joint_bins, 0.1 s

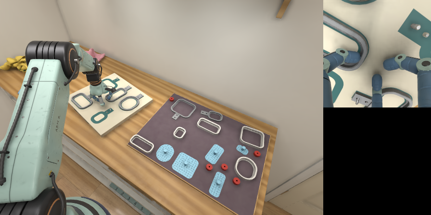R joints -39 60 67 -6 47 -127, 502 402 851, 5 1 -100, -98 18 -5, 36, tips 0 -39 139, 17 10 132, -17 10 132. Torso joints 318. Base. Camera 78 -239 1551, 60 34 -72, 53 -85 4

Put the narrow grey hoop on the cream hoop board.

127 126 133 128 126 129 24 128 131 126 128 128 128 128 128 128 128 128 128 128
